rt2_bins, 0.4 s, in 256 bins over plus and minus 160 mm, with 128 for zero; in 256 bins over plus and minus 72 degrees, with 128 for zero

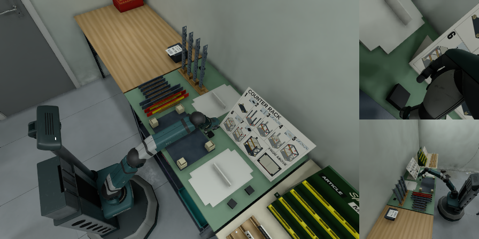R 710 13 876, 1 -11 -99, 99 15 0, 33, tips 15 13 124, 15 80 125, 6 44 74. Base. Camera 296 -445 1908, 23 49 -84, 91 -42 0

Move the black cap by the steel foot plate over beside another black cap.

0 129 129 105 128 128 128 166 128 128 128 128 128 128 128 128 128 128 128 128
